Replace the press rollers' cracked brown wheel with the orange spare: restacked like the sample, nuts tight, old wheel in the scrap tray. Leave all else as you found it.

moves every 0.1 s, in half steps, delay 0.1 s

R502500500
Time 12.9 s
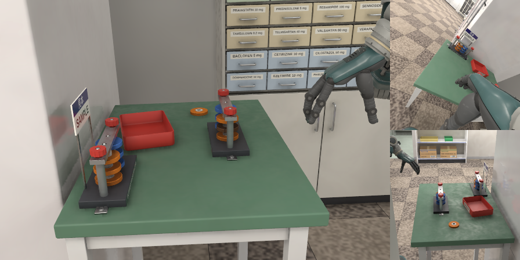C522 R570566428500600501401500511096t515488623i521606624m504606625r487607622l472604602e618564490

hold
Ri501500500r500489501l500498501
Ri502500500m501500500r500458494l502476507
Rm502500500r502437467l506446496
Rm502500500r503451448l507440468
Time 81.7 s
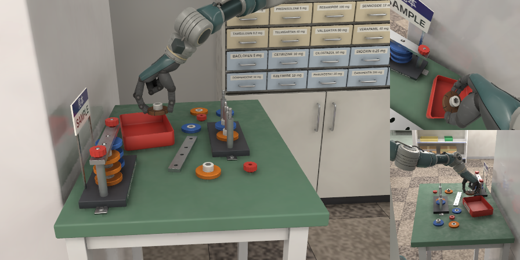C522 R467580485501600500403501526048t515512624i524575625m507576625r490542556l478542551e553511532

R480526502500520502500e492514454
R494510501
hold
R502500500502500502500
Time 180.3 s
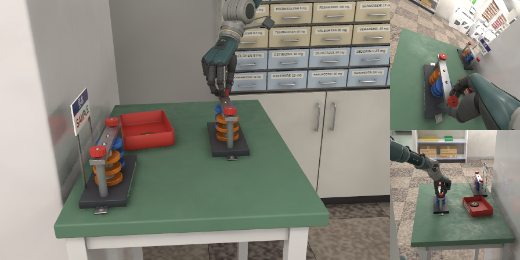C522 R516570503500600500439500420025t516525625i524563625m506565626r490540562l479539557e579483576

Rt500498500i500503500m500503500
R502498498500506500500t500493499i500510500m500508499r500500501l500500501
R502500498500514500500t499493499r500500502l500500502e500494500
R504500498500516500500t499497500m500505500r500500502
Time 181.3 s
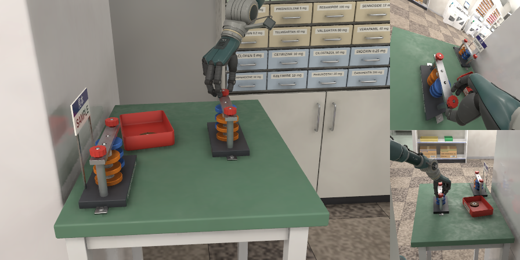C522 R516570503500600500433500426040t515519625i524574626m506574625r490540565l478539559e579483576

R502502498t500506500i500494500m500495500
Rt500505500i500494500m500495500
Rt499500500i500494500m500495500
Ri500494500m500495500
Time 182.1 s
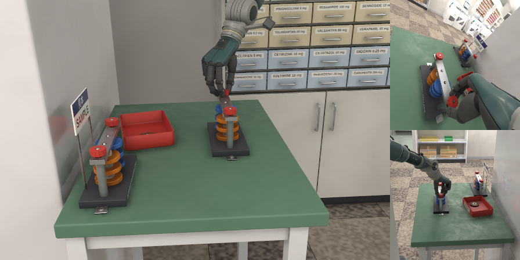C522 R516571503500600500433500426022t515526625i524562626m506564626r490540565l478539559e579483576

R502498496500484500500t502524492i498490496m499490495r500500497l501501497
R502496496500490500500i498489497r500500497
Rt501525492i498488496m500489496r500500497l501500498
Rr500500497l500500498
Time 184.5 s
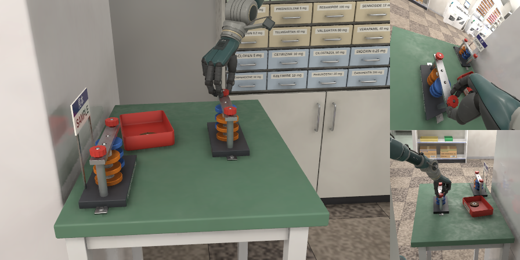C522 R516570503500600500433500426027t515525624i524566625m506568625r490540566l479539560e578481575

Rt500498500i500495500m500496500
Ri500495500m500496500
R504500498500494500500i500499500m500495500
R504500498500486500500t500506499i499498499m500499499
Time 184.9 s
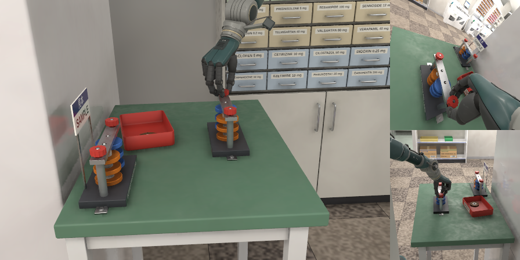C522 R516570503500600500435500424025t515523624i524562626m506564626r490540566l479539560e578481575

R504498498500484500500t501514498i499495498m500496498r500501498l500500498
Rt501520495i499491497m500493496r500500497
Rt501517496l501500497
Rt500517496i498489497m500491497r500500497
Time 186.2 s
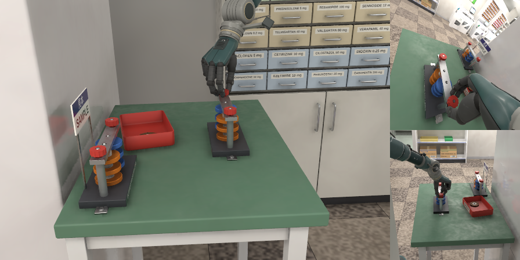C522 R516570503500600500438500421032t516522624i524568626m506569625r491540563l479539557e577480575

R502498498500516502500t500497500
Rm500502500r499500502
Ri500501500
hold
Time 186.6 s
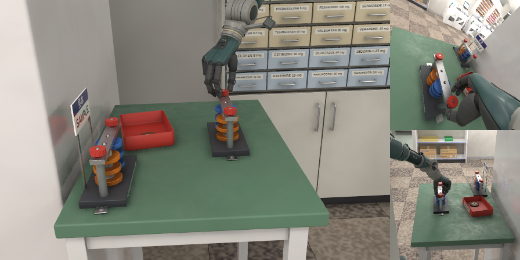C522 R516570503500600499433499426040t516519624i524574625m506574625r490540566l479539559e578481575

hold
R504500498502500500500t499505500i500496500m500495500
R504502498
Rt500505500i500496500m500495500
Rt500504500i500496500m500495500
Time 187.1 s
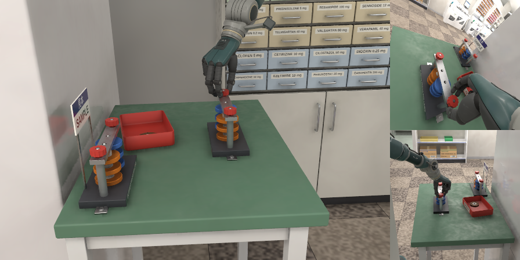C522 R516570503500600500433500426031t515524624i524570625m506569625r490540566l479539559e578481575

Rt500504500i500496500m500495500
Rt500504500i500496500m500495500
Rt500499500i500496500m500495500
R502498496500504500500i500496501m500500499
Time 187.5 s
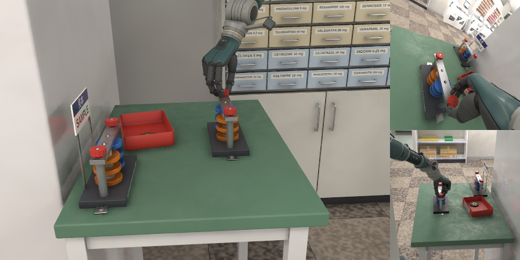C522 R516570503500600500432500426025t515525625i524564625m506565626r490540566l479539559e578481575

R504500496500520500500i500496500m500500499
R504500498502540500500i500494500e530558518
R502500500502550500500i500494500
R500498502500554500500t500502500i500498500
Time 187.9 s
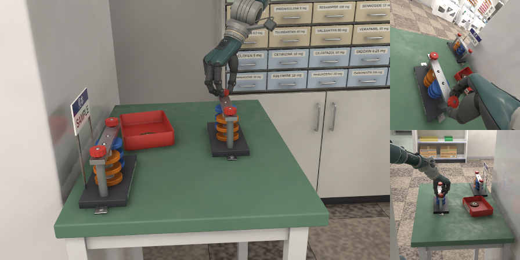C522 R516570503501600500414500449025t515524625i525561626m506566625r490540566l479539559e582490577

R500500502502566502500t501511498i498495498m500495499r500501499
R500500502502578502500t502521494i497491495m499490496r500500497l500500498
R500498502502584502500t502526491i497486494m499487494l501500497e476536476
R500498502502584500500t501521493i498487495m499489495r500500497
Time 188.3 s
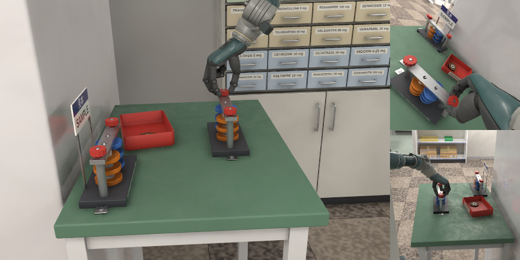C522 R516571503500600500400500504020t516528624i524561625m506565625r490540563l479539557e580499574

R500498504502584500500t501522493i497486495m500488495r500500497l501501497
R502496504502584500500t501520494i497488496m500489496r500500497e458530451
R502498504502584500500t501517495i497489497m500491497r500500497l500500498e451518446
R504498504504584500500t502520494i498488496m500489496r500501497l500500498
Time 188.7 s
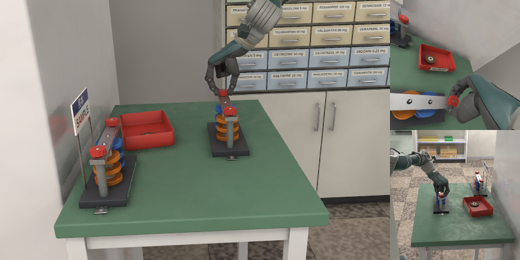C522 R516571503500600499421500561021t512527624i524560626m506565625r490540560l479540554e571505564

R504496506504584500500t504523492i497487495m500488495l500500498e459524443
R506498505502582500500t506524492m499487495r500501498l500501498
R508498505502562498500t508524492r500501498e474512458
R504498500500484500500l500501499e503492508
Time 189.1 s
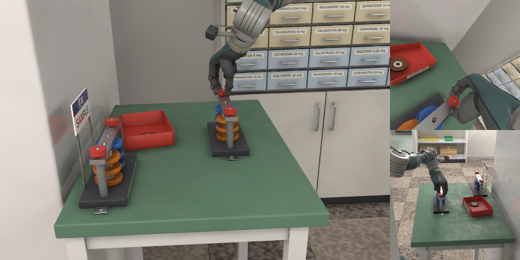C522 R515571502499600499456500590018t513529623i524558625m506566625r490541557l478541552e564510553

Rt507524492i497488496m500484494r500501499l500501499
hold
Rt502524492r499502499
hold
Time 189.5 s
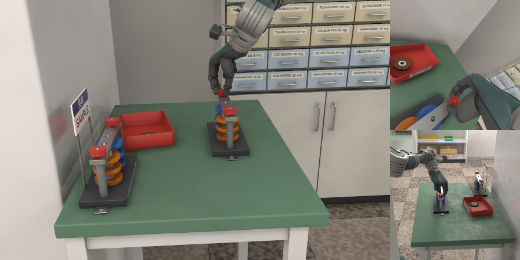C522 R515571503498600499444500583018t517529624i524558625m506565625r490542556l478542551e566509556

Rt500517495i498491497m499490496r500501500
R506498499t500505499i499498499m500497499r500499500
R506496501502498498500t500499500i500501500m500501500
R508496501502498496500t501499500i500501500r500499500
R508498503504500496500t500499500i500501500m500501500
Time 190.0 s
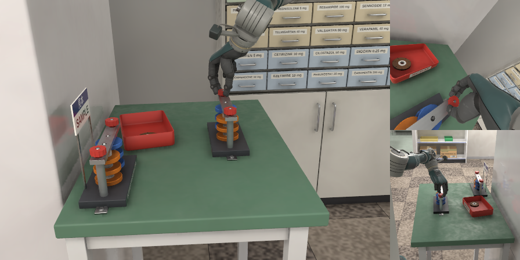C522 R516570503499600500444500583023t518526624i525562626m506566626r490542556l478542551e566509556

R508498505t500499500i499501500m500502500
R508498503502490498500t498495499i499507499m500506500r500500502l500499501
R506500501500460498500t497491499i499514498m500508499r500497503l500499504
R504500498498430498500t496492500i499513499r500499506l500499503
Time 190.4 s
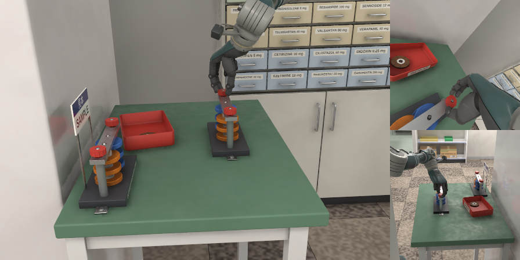C522 R517570504500600501434500575035t517520624i524569625m506572625r490541558l478541553e567507559

R502500498498418498500t498497500i500506500m500503500l501499505e537462555
R502498496500416498500t499502500r500500503
R501498494498414498500t500503500r500500502l500500503
R501500494498422500500i500499500r500500502l500500502
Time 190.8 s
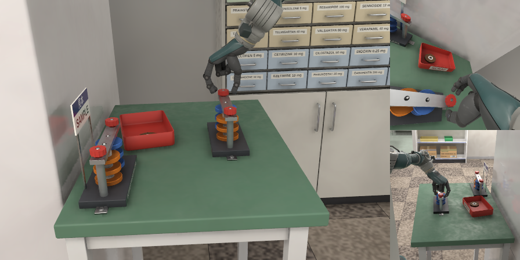C522 R517570504501600501403501523042t515518624i524575625m506575625r490540563l478540557e576500571

R502498496498454502500r500500502
Rr500500502
Rr500500502l501500501
hold
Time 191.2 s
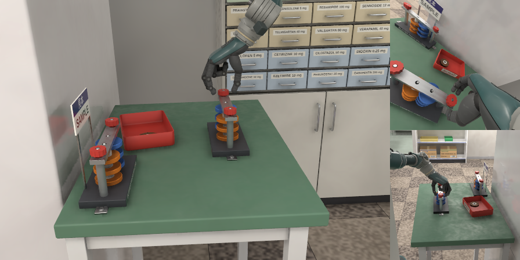C522 R516570504500600501400500503041t515519624i524575625m506575625r490540565l479540559e579498574

Rl500499501
R502500500m500499500
R502500498t500504500i500496500m500495500
R500502496m500495500
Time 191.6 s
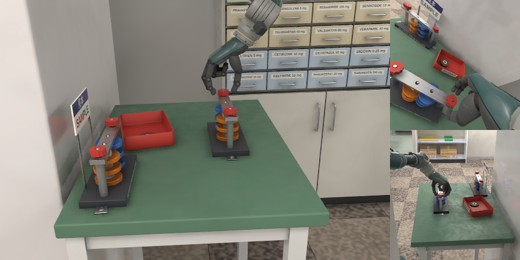C522 R516570504500600500400500503039t515520624i524573625m506573625r490540566l478539560e579498574

R499502494t500504500i500496500m500495500
Rt500504500i500496500m500495500
Ri500496500m500495500
Rt500504500i500496500m500495500
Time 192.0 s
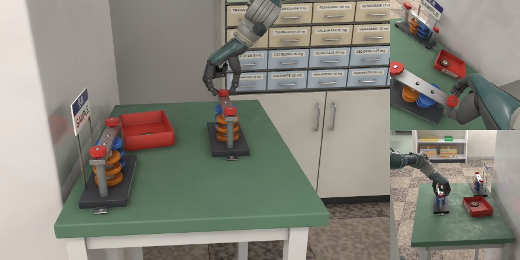C522 R516570503500600500400500503027t515525624i524567625m506566625r490540566l478539560e579499573

Rt500504500i500496500m500495500
Rt500499500i500496500m500499500
R500500498500514500500i500496500e492498495
R502500498500536500500t500507498i499498499m500496498l501500499
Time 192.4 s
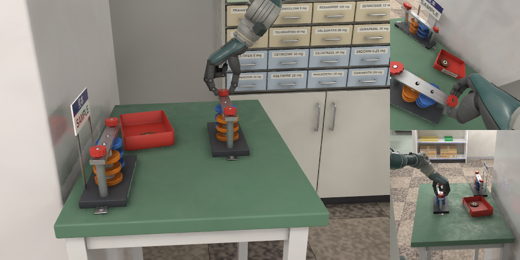C522 R516570503500600500401500511025t515524624i524564625m506564626r490540566l478539560e578499573

R502500498502552500500t501517496i499496498m500492497r500500497l501501498
R502498498502556500500t502517496m500492497l501500497
R502498500502556500500t504518496i499494499m499491497r500500497l501500497e471518466
R502498500502556500500t506520495i499493499m499489496r500500497
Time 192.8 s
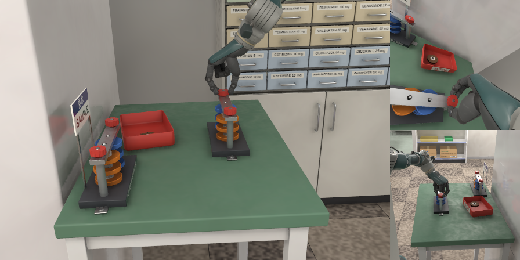C522 R516571503501600500411501545022t511527624i524563625m507564626r490540563l479539557e572503566

R502498500502556500500t508522494i498492498m499487495r500500497l500500497
R504500502502556500500t508524492i498492497m499485493r500500497
R504498502502556500500t510525492i498492497m499484493r500500497l500500498e475518464
R504498502502556500500t512524492r500501497l500501498
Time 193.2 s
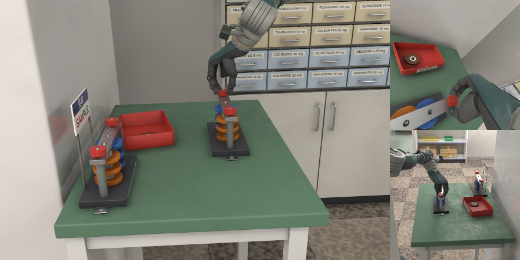C522 R516571503501600500436501577019t509529623i525562625m506564626r490540559l479539554e567508558

R504498502502556500500t513524492i497492497e475510460
R506498501502556500500e471492462
R502498498502556500500t513524492i497490497m500488495r499501499l500501499e469482464
R498500496502556500500e469478464
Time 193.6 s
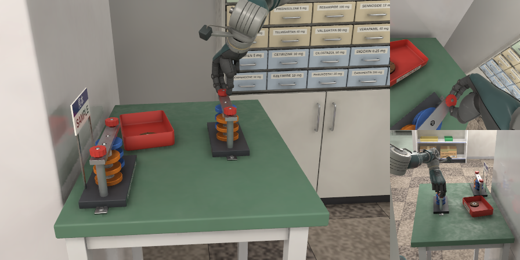C522 R517571504501600500473500596017t510529623i524564625m506559624r490541557l479540552e561508551

R496498496500542500500t514524492i498488496m500492496r500501499l500501499e478482474
R494498497500520502500
hold
Rt515523492i497487495m499495498r500501499
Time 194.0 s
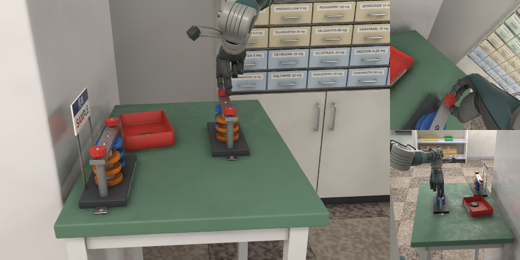C522 R518571504501600501492499600015t510531623i524564625m506557623r490542557l478541551e559506547

R500500498500500500500
Rt516523491m500496498r499501499
hold
hold
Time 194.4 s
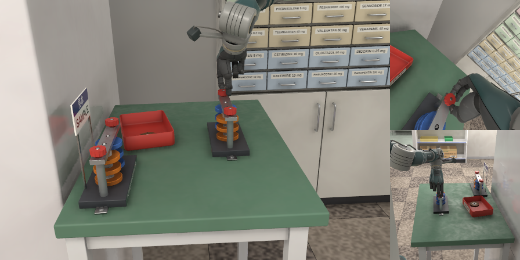C522 R518571503502600501492499600013t512532623i523565625m506556623r490543556l478541551e559506547

Rt515521492i498485495m500497499r500501500
Rt509512497i499491498m500498500
Rt501501500i500499500m500499500r500499500
Rt500499500i500501500m500501500r500499500
Rt501499500i500502500m500502500
Rt502499500i500503500m500503500
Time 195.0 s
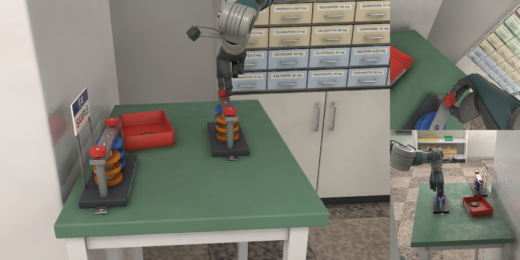C522 R518571504501600501492499600018t509529623i523566625m506558623r490542556l478541551e559506547

Rt502499500i500503500m500503500
Rt504492500i500508500m500513501r500499502l500499502
Rt506489501m500518501r500499506l500499503
Rt506490501i500504500m500512501r500499506
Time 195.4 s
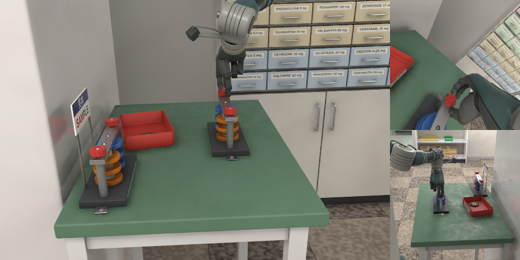C522 R517571504501600501492499600035t513522624i523573625m506570624r490541559l478540553e559506547

Rt503496501m500504501r500499503l501499505
R500498498t500501500r500500502
R496496496r500500502l501499504e496490498
R494496497r500500502l500500502e494486497
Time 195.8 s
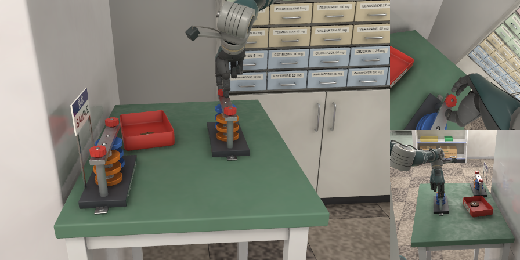C522 R517570504501600501492499600040t515519624i523574625m506574625r490540563l479539558e558505547

Rr500500502e496490498
R500498496498482500500r500500502l500500501e499482508
R502498498498446500500
R502498498498418500500e516462543
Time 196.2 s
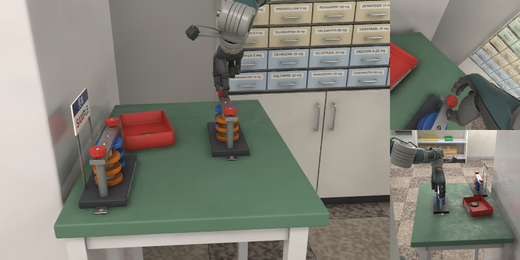C522 R516570503501600500474500596040t515519624i523574625m506574625r490540566l478539560e558501550

R502500498498410500500
R502500498498408500500
R502498496498408500500
R502498496498408500500
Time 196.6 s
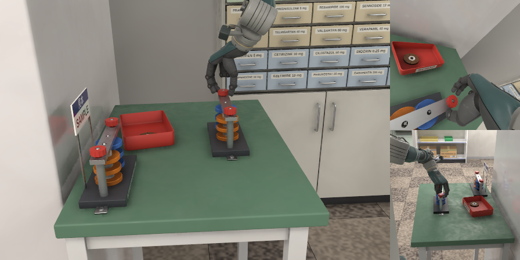C522 R516570503501600500413501550040t515519624i523574625m506574625r490540566l478539560e565494562

R500498496498408500500
R502500496498426500500e540474543
R502498496498462502500
hold
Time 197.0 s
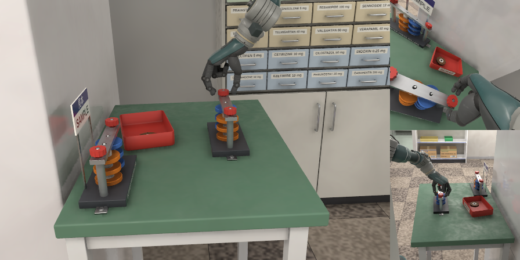C522 R516570503500600501400500509040t515519624i523574625m506574625r490540566l478539560e573489570

R500500498
hold
hold
hold
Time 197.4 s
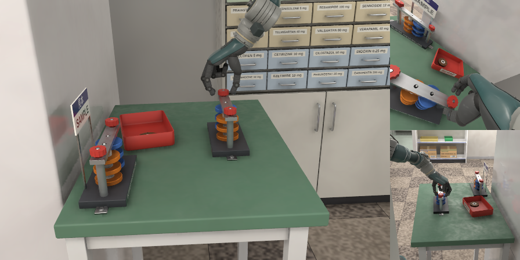C522 R516570503500600500400500509040t515519624i523574625m506574625r490540566l478539560e573489571

R502498500
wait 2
R502500498
hold
Rt500502500i500498500m500498500
R500500498t500504500i500496500m500496500
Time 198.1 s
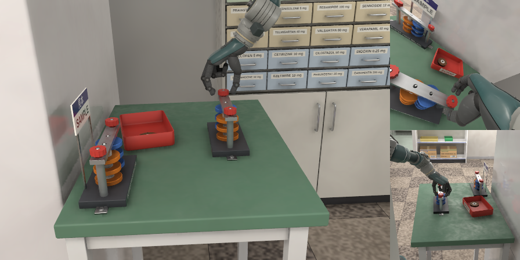C522 R516570503500600500400500510038t515520624i523573625m506573625r490540566l478539560e573489571

Rt500504500i500496500m500496500
R502500498t500504500i500496500m500496500
R502500500t500503500i500496500m500496500
Rt500504500i500496500m500496500
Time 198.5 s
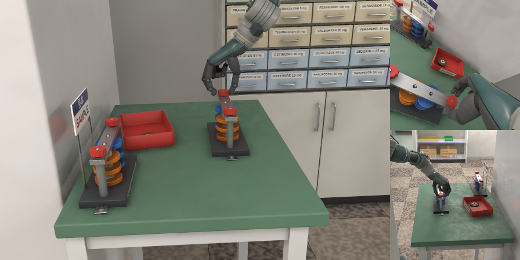C522 R516571504500600500400500510029t515524624i523568625m506567625r490540566l478539560e573489571

Rt500498500i500496500m500496500
Rt500498500i500496500m500496500
Ri500495500m500496500
Ri500495500m500496500
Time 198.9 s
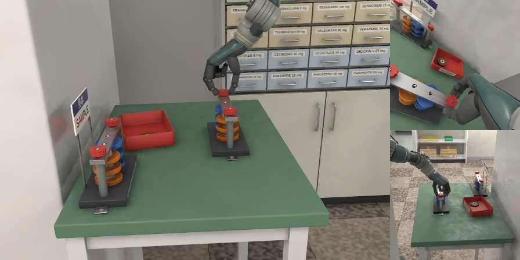C522 R515571504500600500400500510026t515522624i523563625m506563625r490540566l478539560e573489571

Ri501500500m500496500
R504498496500514500500i500501500m500495500
R504498498500528500500t500502500i500498500m501500500
R504500498502536500500t501512498i499493498m500496498r500500499l500500499
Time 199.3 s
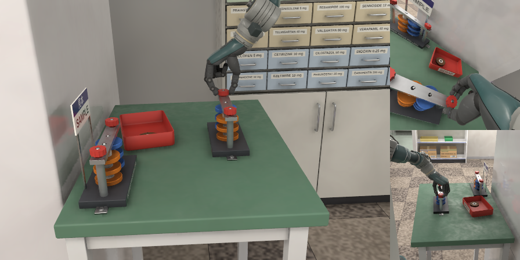C522 R515570504500600500402500520025t515522624i524563626m506561626r490540566l478539560e572491569

R504500498502538500500t502524494i498487496m499490495r500500497l501500497
R502500498502536500500t504532489i497484494m499484492e478508476
R502500498500536500500t506534487i497483493m499483491r500500497l501501497
R502498500500538500500t509533487r500500497
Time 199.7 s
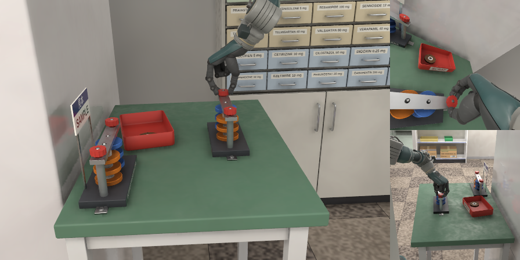C522 R516571504500600500413500549019t509526624i524560625m507561625r490540562l479540556e568493565

R502498500502536500500l500500498
R502498500502528500500t513532488m498482491r500500497l500500498
R502498498500492500500
Rt517533487m497481490r500501497l500501498
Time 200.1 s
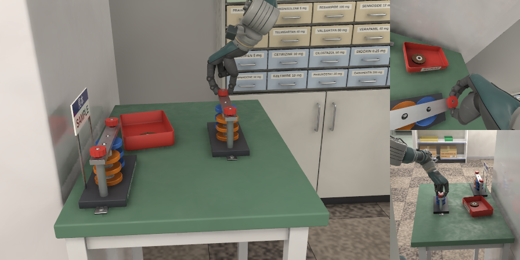C522 R515571503500600500418500557019t507526623i524559625m508561625r490540559l479540554e566495562

hold
hold
R502498498t516533487i497484494m501483492r500501498l500501498
R500498498500506500500i496482493m502486493
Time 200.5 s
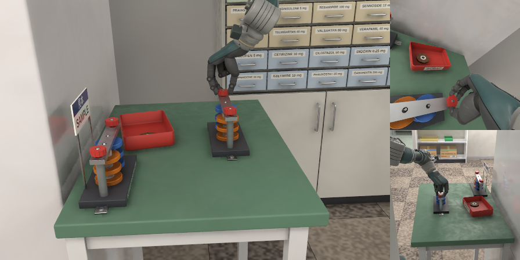C522 R516571504500600500416500554018t510527623i525561625m504559624r490541557l478541552e567495563

R500498498500524500500
R500498496500538500500r499502499e482512475
R502500498500496500500t516533486i495481492
R502500498500478500500
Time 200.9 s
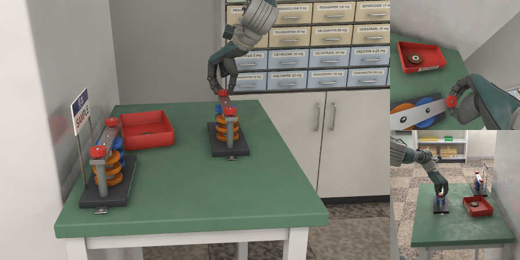C522 R516571504501600500421501561018t509527623i525561625m506559625r490543555l478542551e566496562

R502498498t518533486
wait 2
Rt514527491i497484494m500488495
R500496496t506511498i499494498m500495498
Rt500499500i500501500m500501500
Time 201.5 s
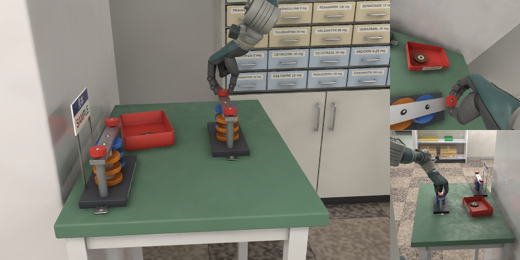C522 R516570504501600500418501557019t511526624i525561625m506559625r490543555l478542551e566495563

Rt500499500
R502496496t501499500i499502500m500502500
R502492496500500500500t501499500i499502500m500502500
R506466498500492502500t502497500i500506500m500506500r500499501l500500501
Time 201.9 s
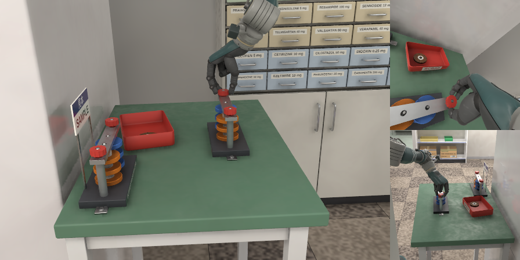C522 R516569504501600500418501557026t510523624i524565626m506563625r490543555l478542551e566495563

R512438499502482502500t504492500i500511500m500513500r500498504l500498504
R528418502502476500500t504488500i500515500m500518500l500499503e527450538
R545414504500472500500t503488500i500515500m501516500r500499506l501498505e540448545
R557416507500468500500t501493500l501500503e552450550
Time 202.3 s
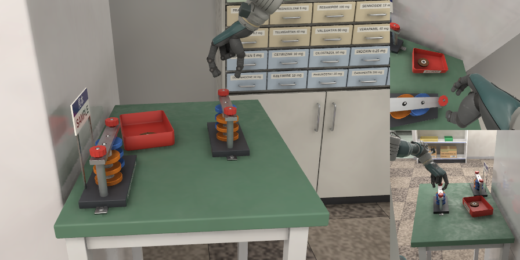C522 R521554505500600500410500543054t514512624i524580626m506581625r490541560l478540555e572486570

R563424507500468500500r500500502l500501503e558458551
R555446505500468500500r500500502l500500502e560472543
R542470502500470498500r500500502e553486536
R524486500500482498500i499500500r500500502e534492523
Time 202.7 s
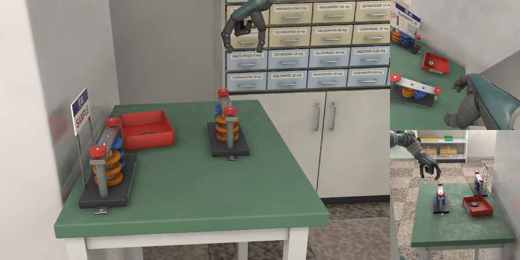C522 R533542507500600500402500519061t515509624i524584626m506584625r490541564l478540558e584479579

R510494497r500500502l501500501
R504498498l501500501
R502500498r500499501
hold
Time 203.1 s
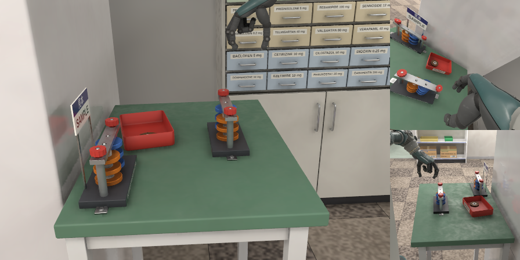C522 R534541507500600500402500518061t515509624i523585626m506584625r490541566l479540559e585479580

hold
hold
hold
hold
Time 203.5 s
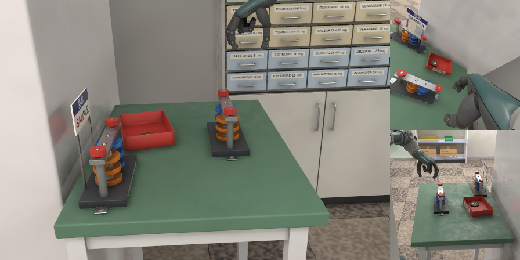C522 R534541507500600500402500518061t515509624i523585626m506584625r490540566l479540559e585479580

hold
hold
hold
hold
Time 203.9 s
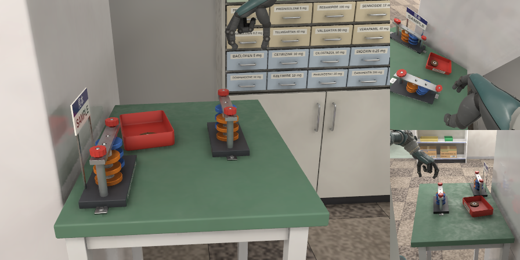C522 R534541507500600500402500518061t515509624i523585626m506584625r490540566l479540559e585479580

done
